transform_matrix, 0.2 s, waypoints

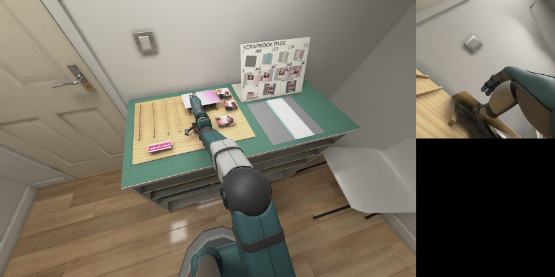R 6 833 75, -4 85 -52, -3 52 85, 33, tips 15 21 124, 21 70 125, 4 70 125. Base. Head 77 55. Camera -44 244 576, 13 56 -82, 98 -22 0
matrix: -0.999 -0.026 -0.039 0.006 -0.047 0.524 0.851 0.833 -0.002 0.852 -0.524 0.075; gripper: 0.033; thumb: 0.015 0.021 0.124; index: 0.021 0.070 0.125; middle: 0.004 0.070 0.125
base: 0.000 0.000 0.000
head: 1.349 0.959

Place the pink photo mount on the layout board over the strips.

matrix: -0.999 -0.023 -0.041 0.006 -0.047 0.510 0.859 0.833 0.001 0.860 -0.510 0.077; gripper: 0.026; thumb: 0.015 0.025 0.124; index: 0.021 0.065 0.125; middle: 0.004 0.065 0.125
